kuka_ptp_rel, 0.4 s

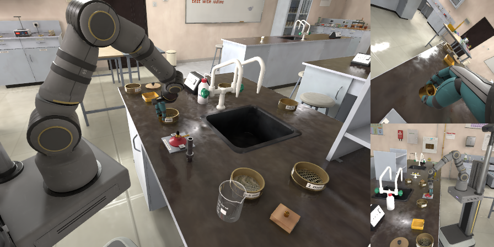R joints 22 24 15 112 45 44 -108, 463 44 84, 0 0 -100, 40 92 0, 21, tips 13 23 104, 21 57 105, 6 57 105. Torso joints 570. Camera -61 -490 503, 68 52 -52, 62 -78 2

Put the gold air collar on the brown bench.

PTP_REL {A1 0.73, A2 7.06, A3 1.52, A4 -0.18, A5 2.68, A6 -5.65, A7 -5.77}
GRIP(6.3)
